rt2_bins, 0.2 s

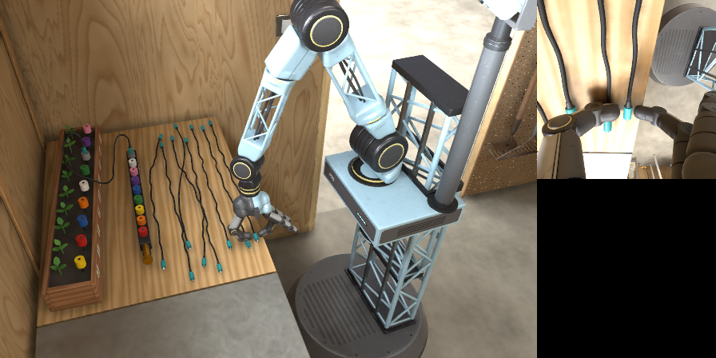R 463 1 885, -3 15 -99, -100 4 3, 20, tips 0 -22 157, 30 123 159, 0 21 160, -30 125 157. Base. Camera 822 1015 2073, -28 -70 -66, -93 36 2

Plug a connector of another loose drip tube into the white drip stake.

0 128 128 127 128 128 128 220 128 128 128 128 128 128 128 127 128 128 128 128 128 128 128
